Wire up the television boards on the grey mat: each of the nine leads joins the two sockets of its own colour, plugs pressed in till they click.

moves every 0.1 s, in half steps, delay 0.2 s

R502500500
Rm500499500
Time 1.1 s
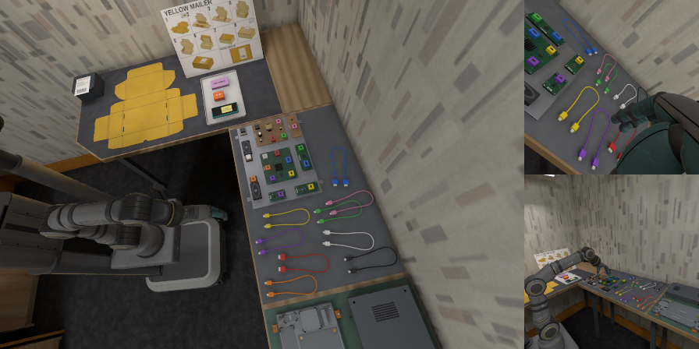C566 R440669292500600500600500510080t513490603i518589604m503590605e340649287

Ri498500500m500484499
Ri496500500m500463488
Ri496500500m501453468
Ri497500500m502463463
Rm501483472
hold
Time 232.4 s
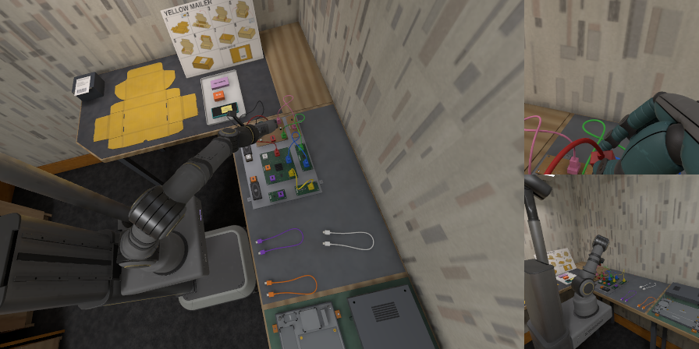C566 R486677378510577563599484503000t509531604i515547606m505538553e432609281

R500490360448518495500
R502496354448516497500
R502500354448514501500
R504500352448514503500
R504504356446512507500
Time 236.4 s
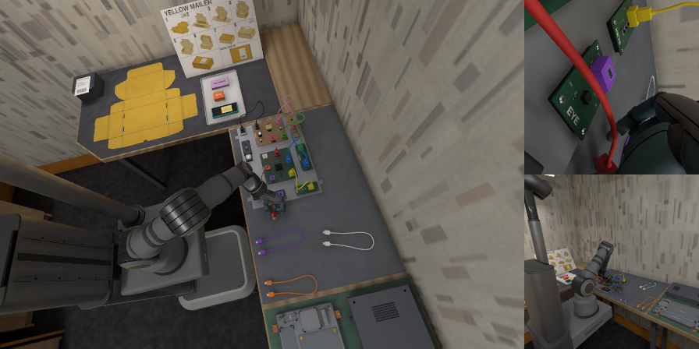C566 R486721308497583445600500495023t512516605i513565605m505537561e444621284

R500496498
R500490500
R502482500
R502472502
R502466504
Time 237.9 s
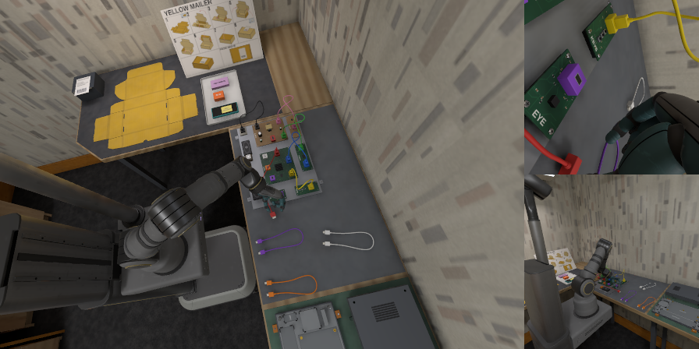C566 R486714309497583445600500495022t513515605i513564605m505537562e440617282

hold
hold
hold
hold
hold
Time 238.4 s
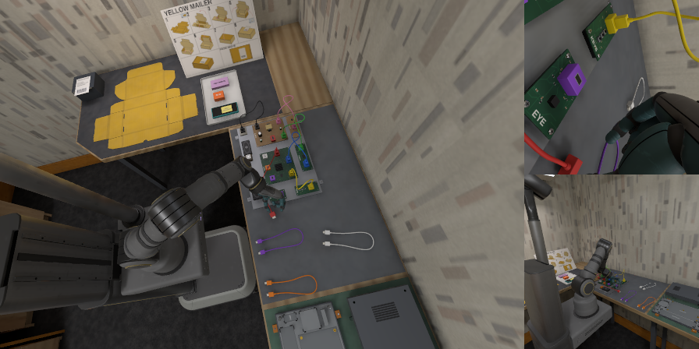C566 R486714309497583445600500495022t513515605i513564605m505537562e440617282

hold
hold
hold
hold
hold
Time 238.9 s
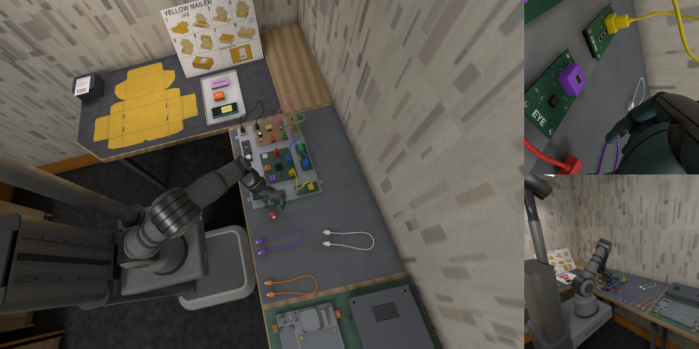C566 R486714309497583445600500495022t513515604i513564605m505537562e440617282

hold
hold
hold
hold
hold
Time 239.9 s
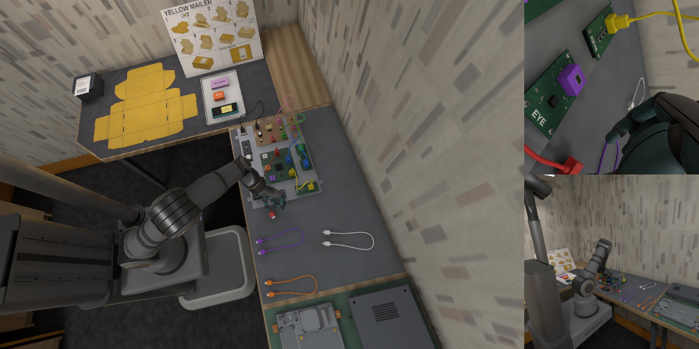C566 R487713309497583445600500495023t513515605i513564605m505537562e440617282

R500408500
R500388500
R500376498
R500374498
R500382498
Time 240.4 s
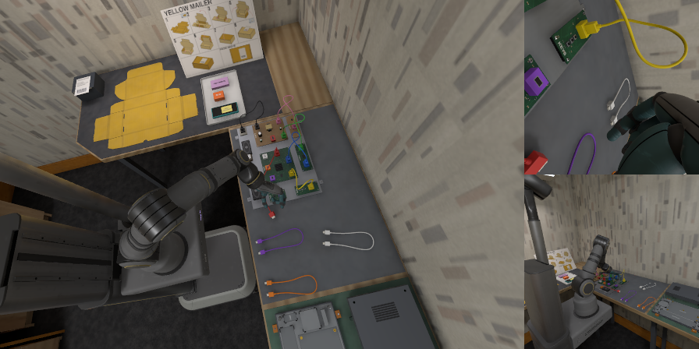C566 R487700309497583445600500496028t512511604i513568605m505537562e433610279

R500398500
R500422500
R500446498
R502468498
R502484498
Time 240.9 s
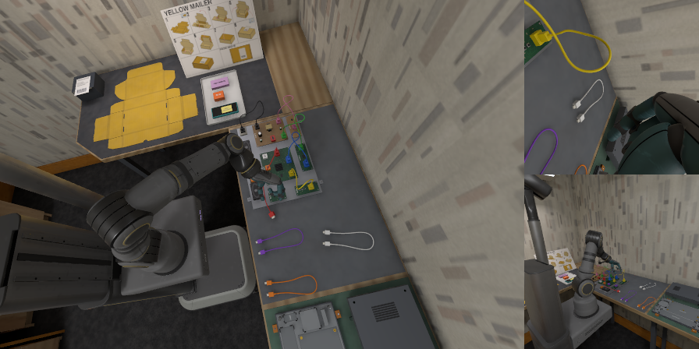C566 R487678309498583445600500496028t512511604i513568605m505537562e420602276

hold
hold
hold
hold
hold
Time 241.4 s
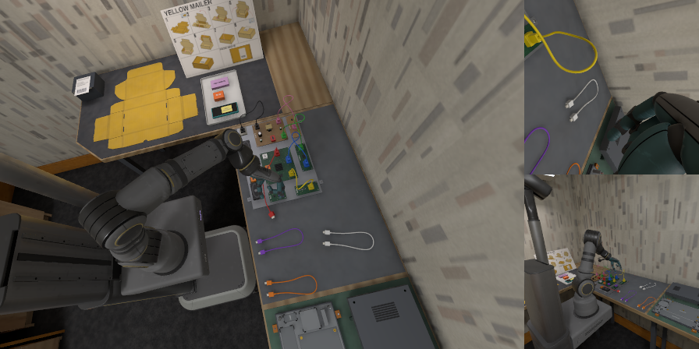C566 R487674309497583445600500495028t512511604i513568605m505537562e418601276

B498504500
B494516500
B488530500
B484539500
B484539500
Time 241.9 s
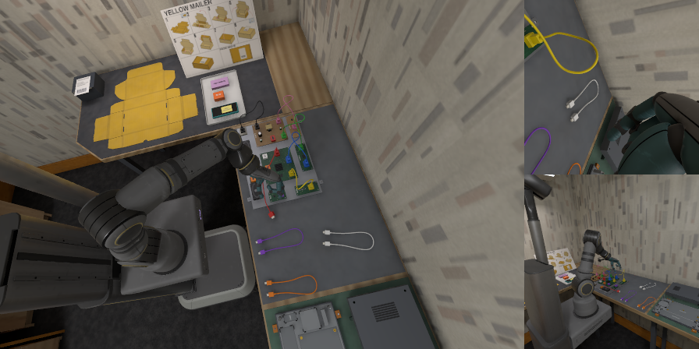C566 R486674310497583445600500495028t512511604i513568605m505537562e417601278

B488529500
hold
hold
hold
hold
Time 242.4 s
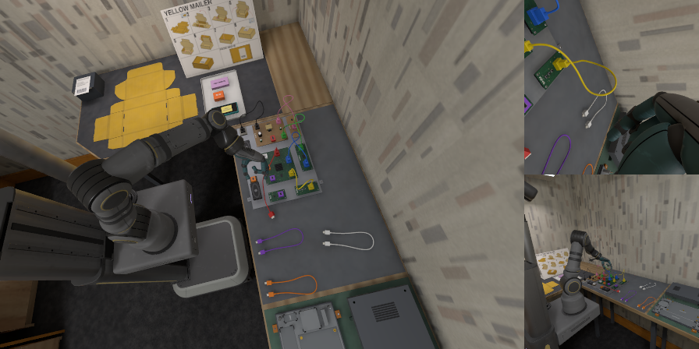C566 R475674326498583444600500496028t512511604i513568605m505537562e407601292

hold
hold
hold
R502500494500498500500
R506502486498496498500
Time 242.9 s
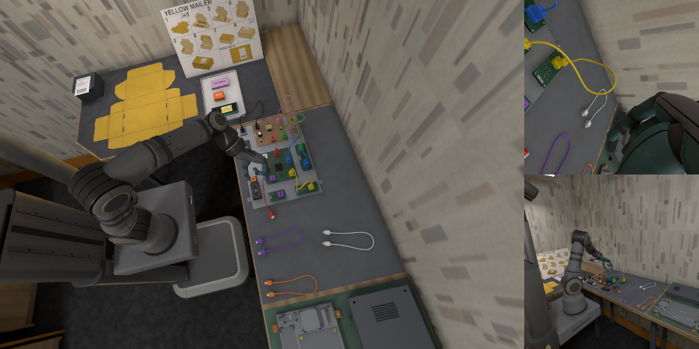C566 R476674324497583445600500495028t512511604i513568605m505537562e408601292

R511514474496488496500
R515532464492482494500
R517560456488472492500
R519588450486466490500
R517612450484462488500
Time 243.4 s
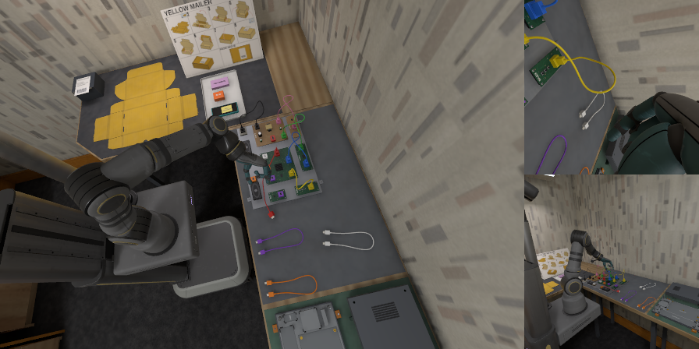C566 R477676321502582443600498500028t512511604i513568605m505537562e406601291

R513626454484460488500
R509630464484462488500
R507626472486464490500
R507608480490472492500
R504588486494478494500e570550500
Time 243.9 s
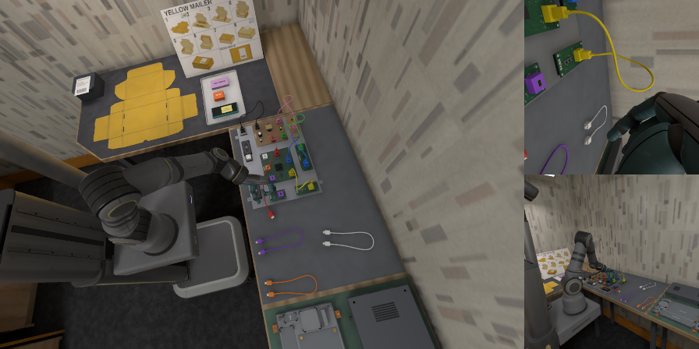C566 R481696312522574437597492524028t512511604i513568605m505537562e413604290

R502562492
R502538494
R502520496
hold
hold
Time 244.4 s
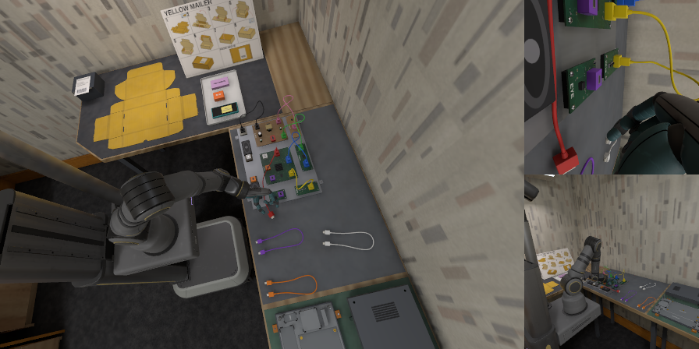C566 R482713309534570438592489538028t512511604i513568605m505537562e426613291

hold
hold
R496516496494490512500t500506500i500495500
R494532494487482520500
R494540492487482520500
R498536492t500505500i500496500
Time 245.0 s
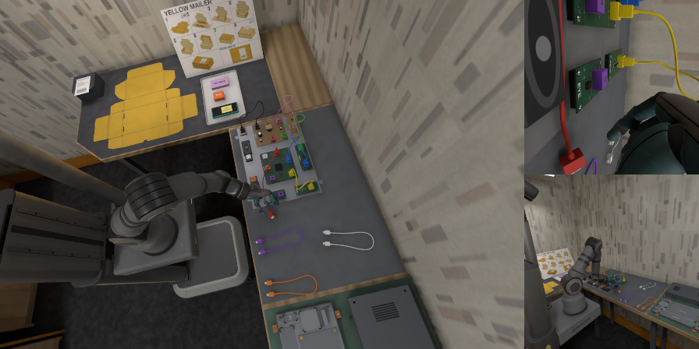C566 R482715309534570438591490539027t513512605i513567605m505537562e427614291

R500524494t500504500i500496500
Rt500504500i500496500
Rt500504500i500496500
R500500500t500504500i500496500
Rt500505500i500496500
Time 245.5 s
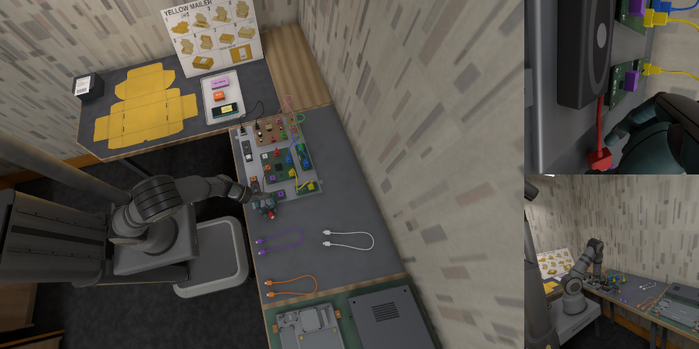C566 R482721307533570436589500546016t513520605i513560605m505537562e430616290

Rt500504500i500496500
Rt500504500i500496500
Rt500505500i500496500
Rt500505500i500496500
Rt500505500i500496500
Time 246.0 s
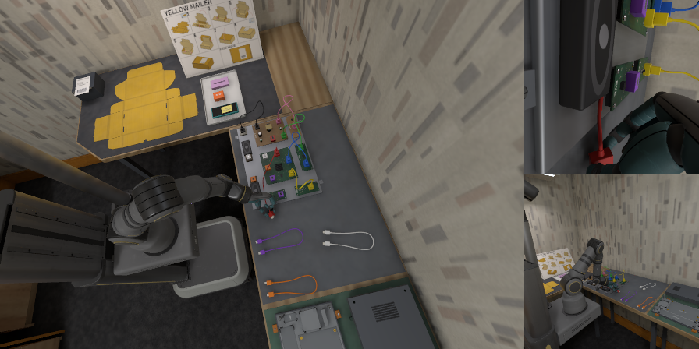C566 R481721308533570436589500547008t513525605i513555605m505537562e430616290

Rt500505500i501495500
Rt500502499i500498499
Rt500507497i501494498m500500499
Rt501511496i502491497m500500497
Rt501512495i502489496
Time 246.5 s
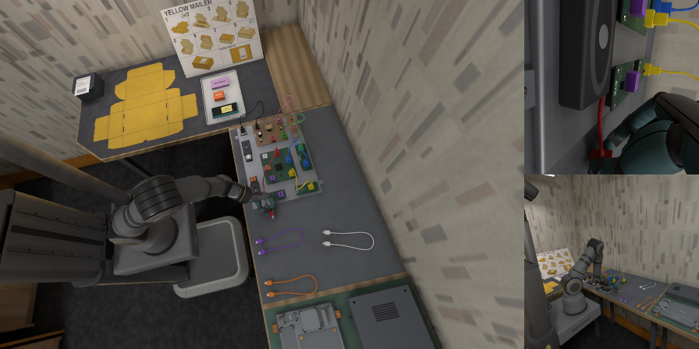C566 R481721308533570436589500547002t513529605i513551606m505537562e430616290

Rt501510497i502490497
Rt500504499i500496499m500500501
Rt500499500i500501500
R500496500t500499500i499501500m500500502
R500492500498500500500t500498500i500502500
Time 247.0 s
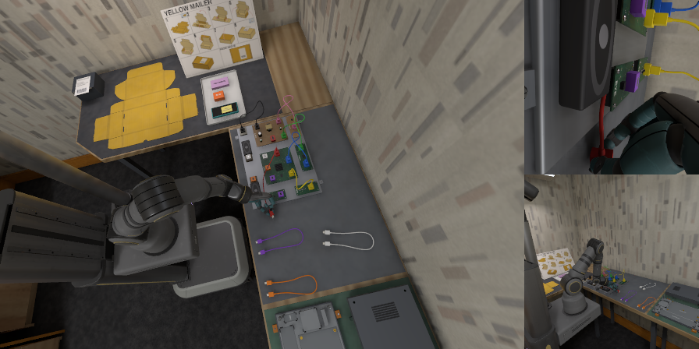C566 R481721308533570436589500547000t513531604i514550605m505537560e430616290

R498484502t500498500i500502500
R498476504t500496500i500504500
R498470506t500489500i500510500
R498468506t500484500i499515500
R498472504i499511500m500500501
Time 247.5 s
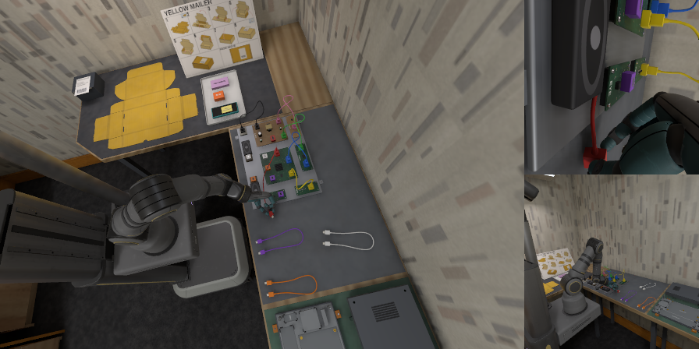C566 R481719308533569436589501547005t513528604i513553605m505537562e429615290

R498476502
Rt500496500i500502500
R500492500
hold
hold
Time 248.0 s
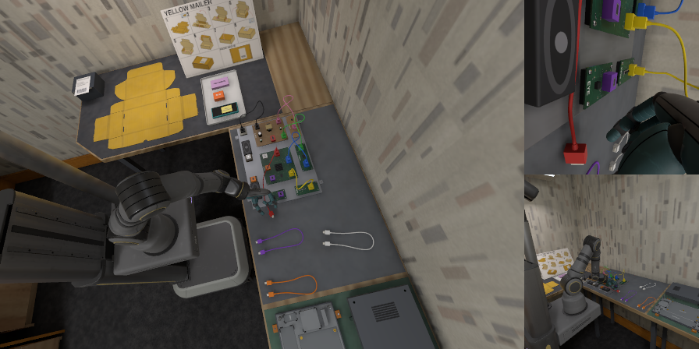C566 R481714309533569436589501547027t513512604i513567605m505537562e424611290

hold
hold
hold
hold
hold
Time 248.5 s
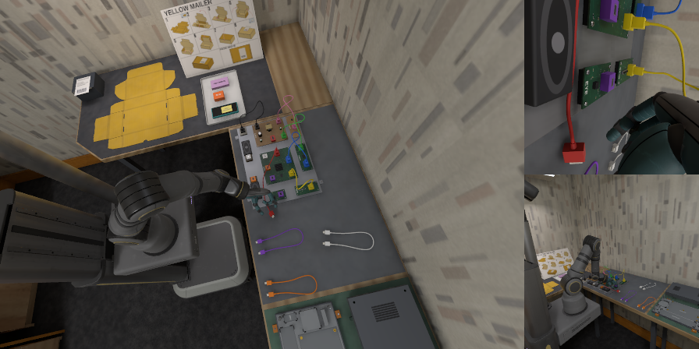C566 R481713309533569436589501547028t513511604i513567605m505537563e424611290

hold
hold
hold
hold
hold
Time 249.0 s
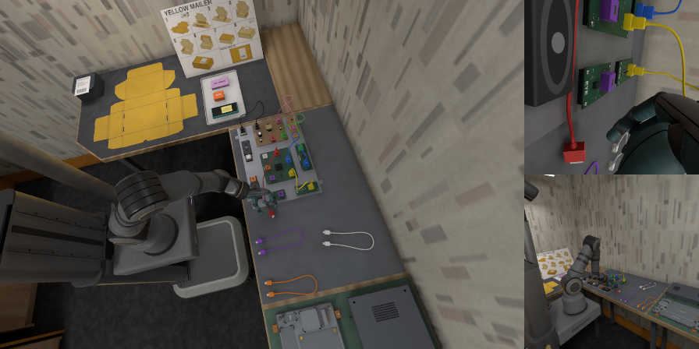C566 R481713309533569436589501547028t513511604i513567605m505537563e424611290

hold
R502496500500500502500t500504500i500496500
R502494500500500506500i500497500
R504494500500500512500t500509499i500492499m500500498
R506494500500500518500t500501500i500499500m500499500
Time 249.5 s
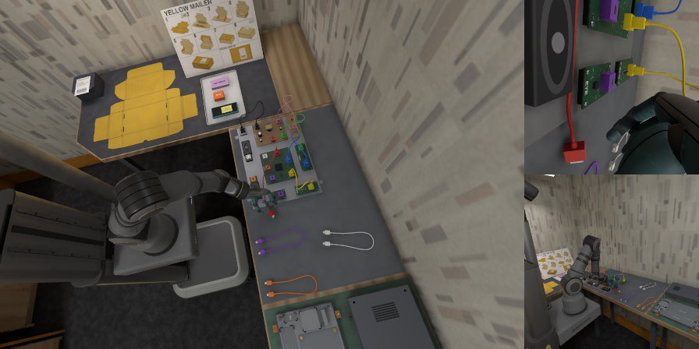C566 R481713309533569436589501547027t513512604i513567605m505537563e424611290

R506494500497500526500t500505499i500495499m500500499
R508496502497500532500t500498500i500501500m500500501
R508498502497500532500i500501500
R508502502497500530500
R506504502499500522500
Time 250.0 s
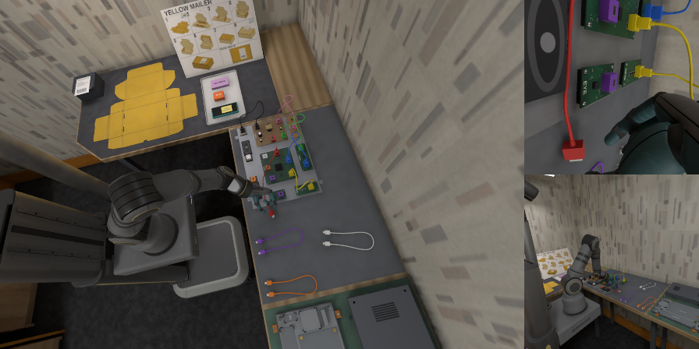C566 R481712309524572435588513546018t513518604i513561605m505537562e422609290

R504504502500500514500
hold
R502502500
hold
hold
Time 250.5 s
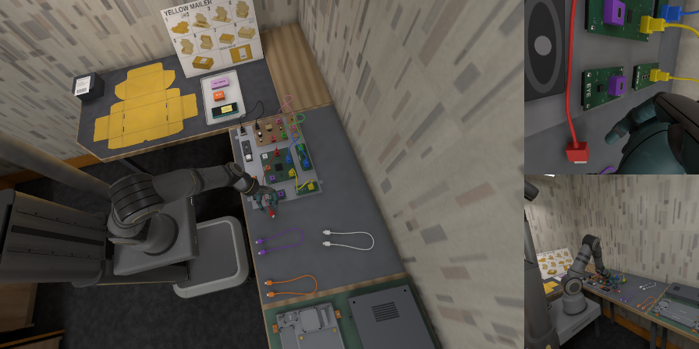C566 R482713310513574434585526546021t513516604i513563605m505537562e422609289

hold
R502520496494498510500t500502500i500498500e522518495
R504538494490498518500t500504500i500496500
R504546492490498518500
R504540492t500504500i500496500
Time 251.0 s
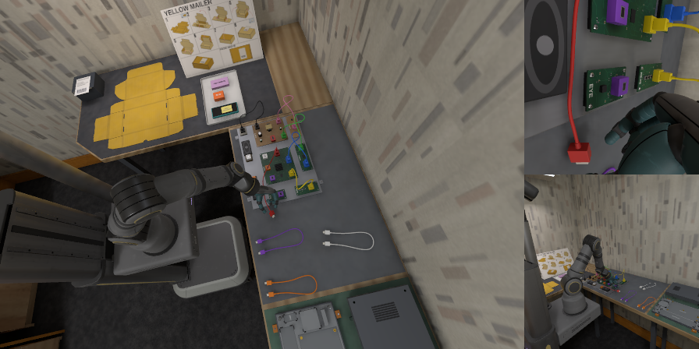C566 R482714309512573433584529546020t513516604i513562605m505537562e423610289

Rt500503500i500496500
Rt500503500i500496500
R500504498t500503500i500496500
Rt500503500i500496500
Rt500503500i500496500
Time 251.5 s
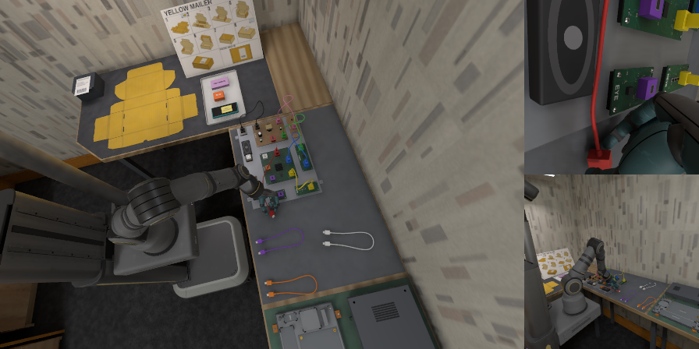C566 R483720308507571430582536545012t513521604i513556605m505537562e429615288

Rt500503500i500496500
Rt500503500i500496500
Rt499503500i500496500
Rt500504500i501496500
Ri501496500
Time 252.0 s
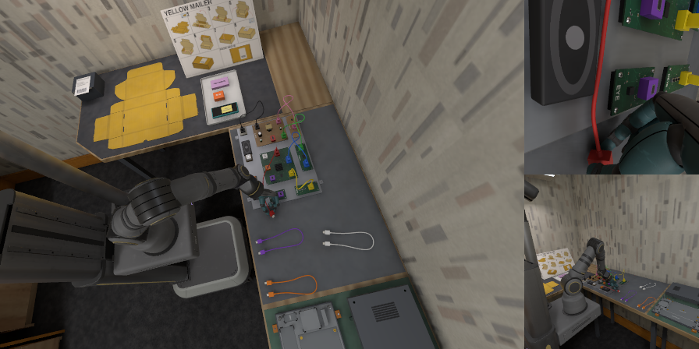C566 R482721308508571430582536545005t513525604i513551605m505537562e429615288

Rt500502500
Rt500503499i500496498
Rt501508498i501492497m500500497
Rt501512496i501489495
Ri502490496
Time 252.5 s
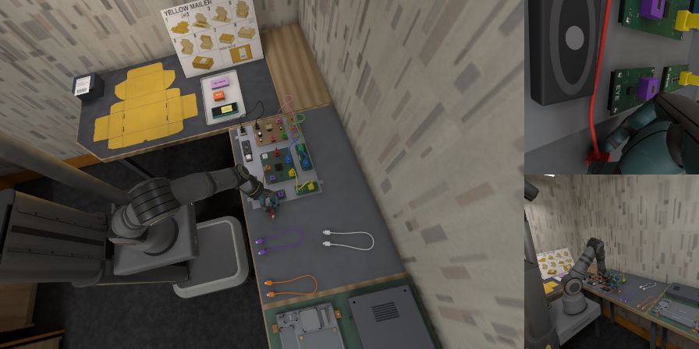C566 R482721308508571430582536545002t513527604i514547605m505537562e429615288

Rt501512496i502489496m500500497
hold
Rm500500497
Rm500500497
hold
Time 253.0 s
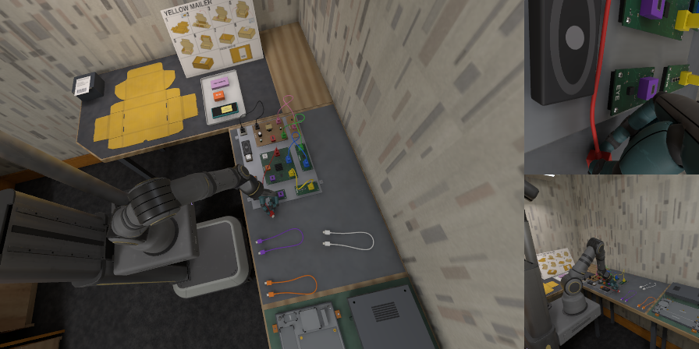C566 R482721308508571430582536545001t513528604i514547605m505537557e429615288

hold
R500492500t502515495i503485494m500500498
R500482500t502516494i503484493m500500498
R500464502504502498500
R502444504508502494500t503516494i498484493m500501499
R502422510516506488500
R502404514522508483500t507515495i497484492m500501499
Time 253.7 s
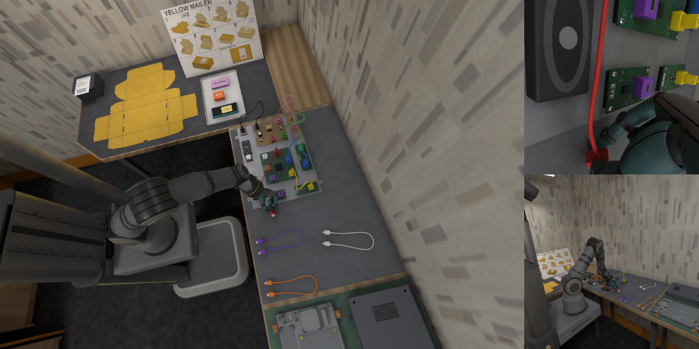C566 R482718309508572431582535545000t511530604i521545605m505537554e427614288

R500392518529510479500
R499384522535510475500t507516494i502484493
R499382524539510475500
R499382524541510477500
R501384524543510479500t501517493
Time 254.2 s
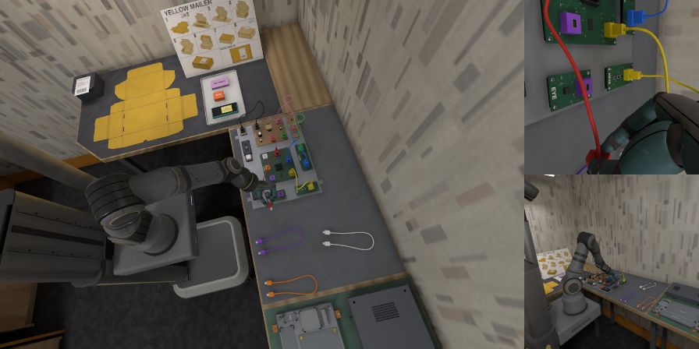C566 R483700312513580442587518545001t515528604i514546605m505538553e412603287

R501388528544508481500
R503402538546508481500
R503420552546506483500
R504446572546506487500
R504468588548504491500
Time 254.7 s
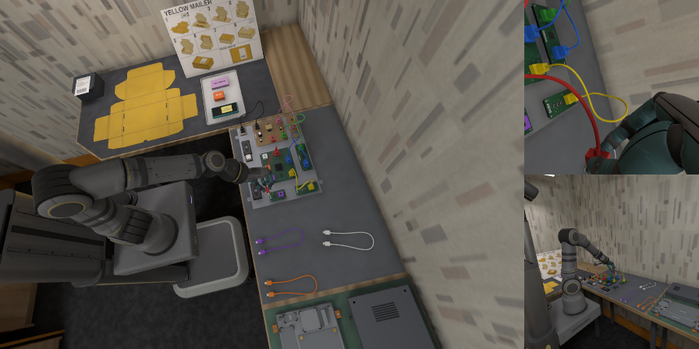C566 R483679318523591466591493541001t516529604i514547605m505538553e390597290

R505484600548504493500t500516494
R505494606548502495500
R505498608550502499500
R507500610550500503500
R507500610550500505500
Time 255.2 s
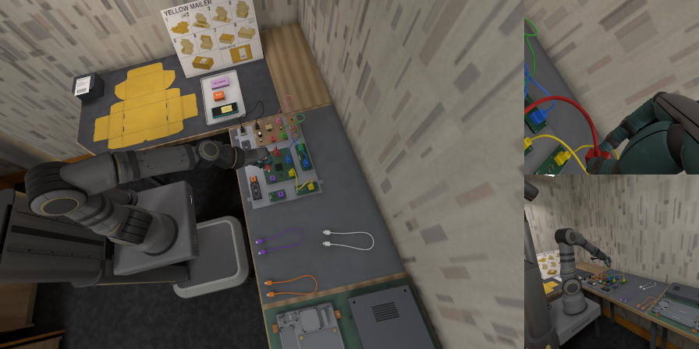C566 R484672336529596495591474532001t515529604i514547605m505538553e388597291

R507500610550500509500e578516488
R507500610550498511500
R507500610548498515500
R509508604548498517500
R507518598545498521500
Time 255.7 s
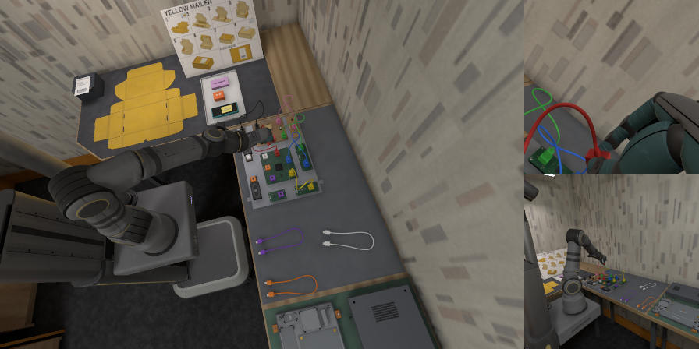C566 R485672359525593527592469523001t515529604i514547605m505538553e402599289

R508540582543498523500
R506562566543496527500e613576477
R507588548541498529500e621598465
R507602534539498533500e621620457
R505610528537498533500e609632459
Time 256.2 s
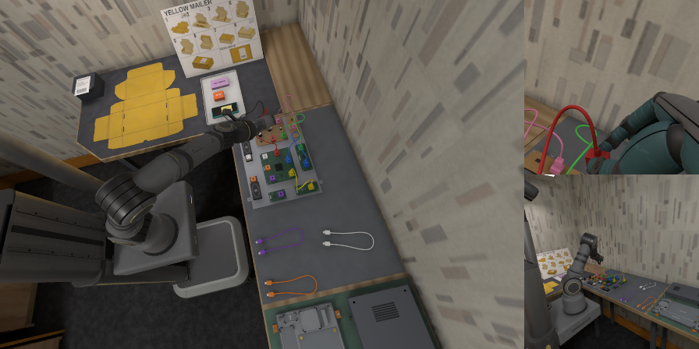C566 R486677379512584554596476516001t515529604i514547605m505538553e421608287

R505612524533498533500e593638464
R503606520527498529500
R504598514521498525500
R502580508514500516500
R500562504
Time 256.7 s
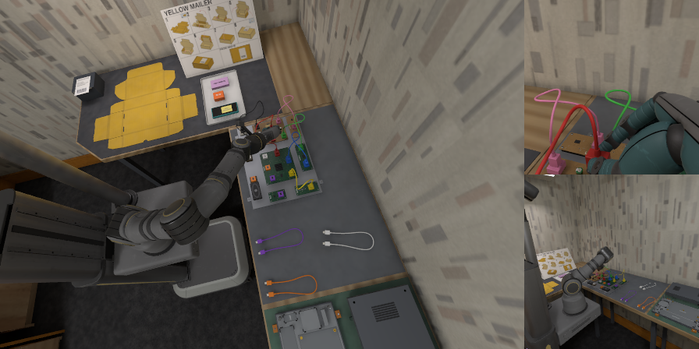C566 R486698386494569572599494513001t515529604i514547605m505538553e442632280

R500542500
R498528500t499516494
hold
hold
hold
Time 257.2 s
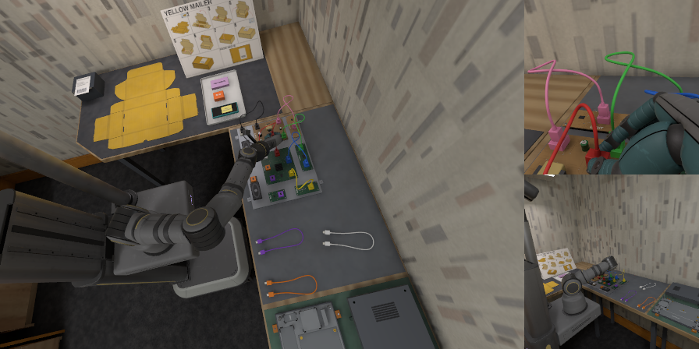C566 R486710387489564576599501513001t514529604i514547605m505538553e446646279

hold
Rt503516494i502483492
hold
hold
hold
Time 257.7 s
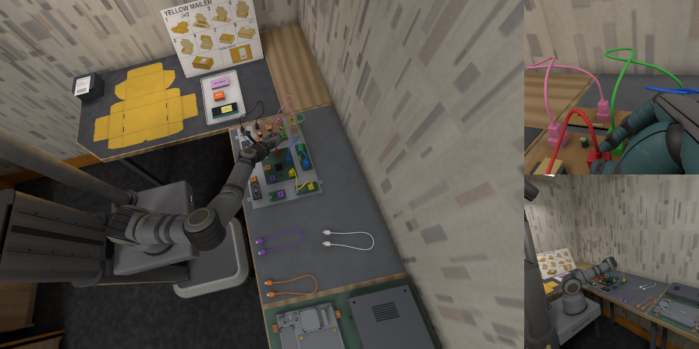C566 R486711387490564576599501513001t512529604i515547605m505538553e447646279

hold
R500502498498508506500t505516494
R498504500494514512500
R498506500492522518500
R498506502490524518500
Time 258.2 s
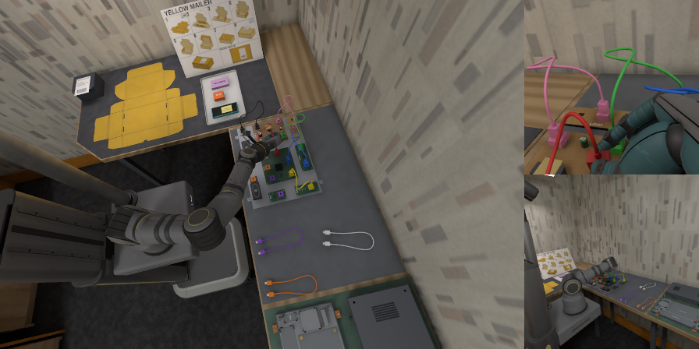C566 R486711387490564576599501512000t511529604i517546605m505538553e447646279

R498506500492518514500
R498506500t505516494
R500508498
R500508498
hold
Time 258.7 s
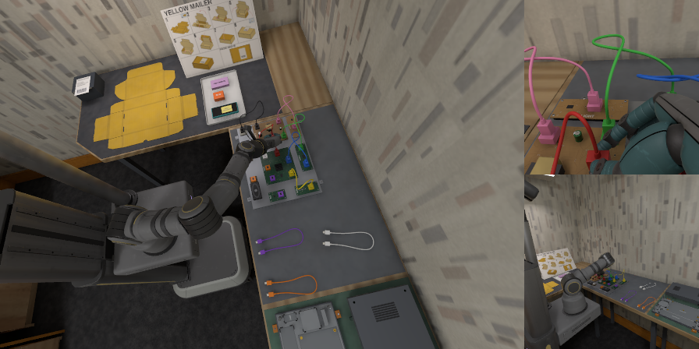C566 R486712387493567574599512499001t512529604i517546605m505538553e445640285

Rt505516494
hold
hold
R500502500
R498502500496498498500t505520492i501480490
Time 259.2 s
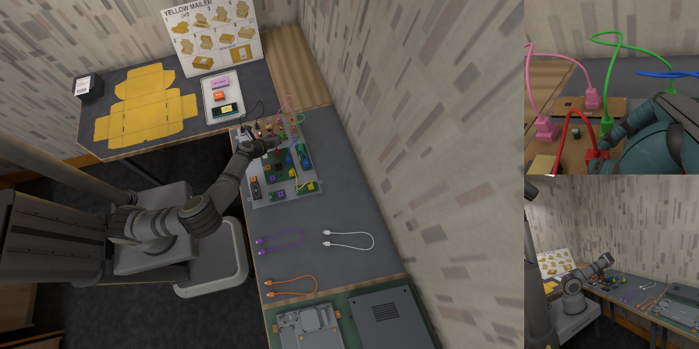C566 R486713387493567573599512499001t514529604i517546605m505538553e445641286

R498504502484496492500t505521491i501479489
R496504502478494485500
R494504502476492481500i503480490
R494504500481492479500
R492506500483492480500
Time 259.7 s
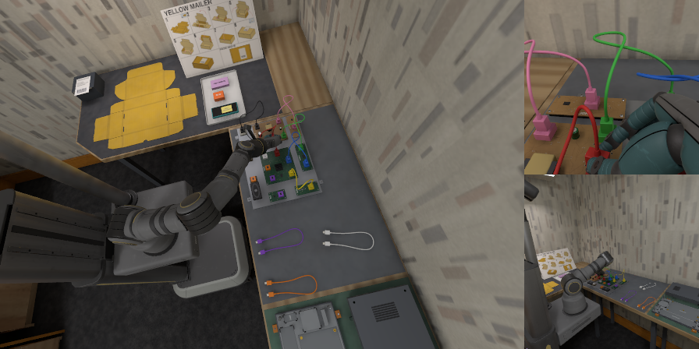C566 R486713387495572569600508500001t516529604i514546605m505538552e444638288

R492508500486494482500
R492508500490496486500t501520492e502506504
R496510500492498500500
R502512500492502518500
R506512502491506530500
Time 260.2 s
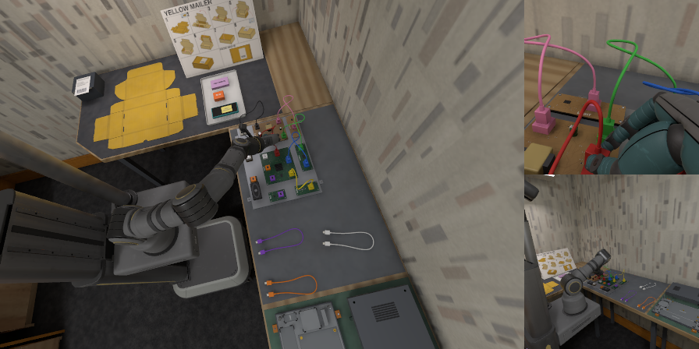C566 R486713387502579561600495504000t517530603i514547605m505538552e443636292

R504512502493506528500t499519493
R500512502498502514500
R494514500502498492500
R492514500504496482500
Rt497519492i504478489
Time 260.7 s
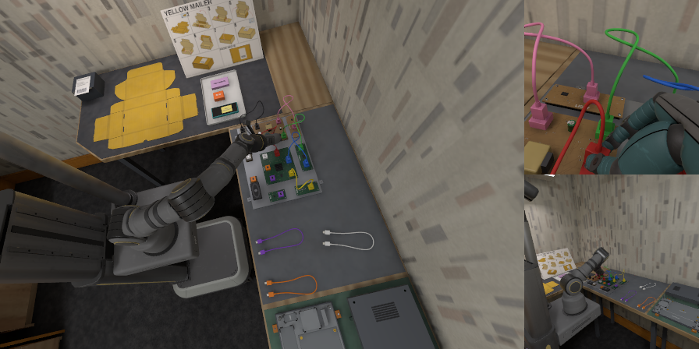C566 R486714387494581558600507501000t518530604i514547605m505538552e441633295

hold
hold
hold
hold
R496510500500494490500
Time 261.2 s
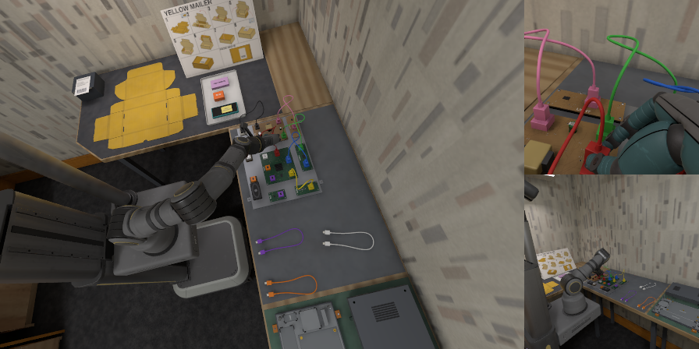C566 R486714387499580560600498503000t518531604i514547605m505538552e442635293

R494510500503486480500t496519492i504476488
R492508500503482472500
R494506500505480474500
R498508500500486492500
R500510500496492512500t495519492
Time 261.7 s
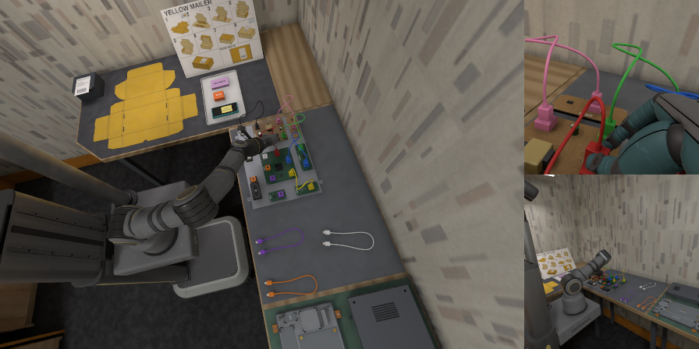C566 R485714387504579561599488509000t518531604i514548605m505538552e443636291

R504510500491496528500
R504510502489498534500
hold
R500512502t494519492i504475487
R494514500502500494500
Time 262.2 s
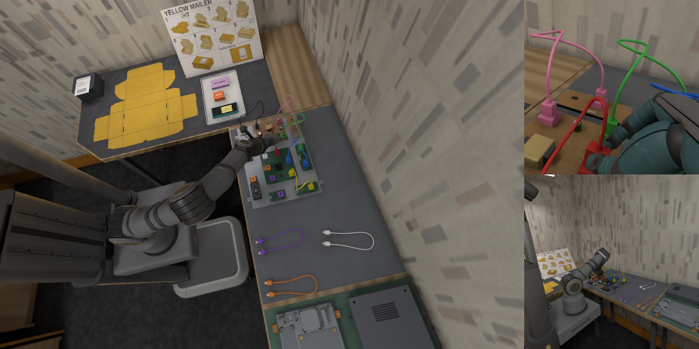C566 R486714387494581558599497514000t517531604i514548605m505538552e442634293

R492514500507500478500
R492512500507500476500
hold
hold
hold
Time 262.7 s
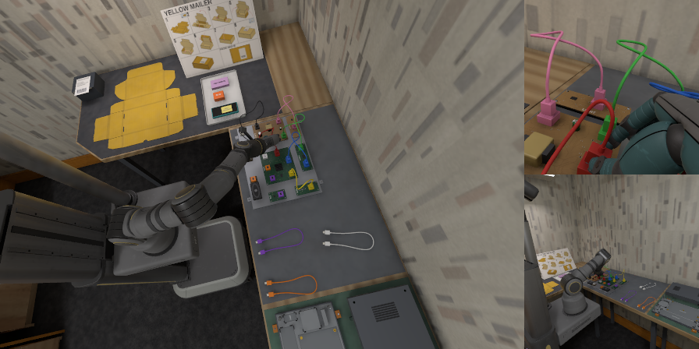C566 R486714386500580560599490514000t514530604i514548605m505538552e443635292

R498508504500498500500
hold
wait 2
R496512504500498494500t500526487i506469481
R494516504500496490500t500528486i506467479
R496518506496496498500t500528485
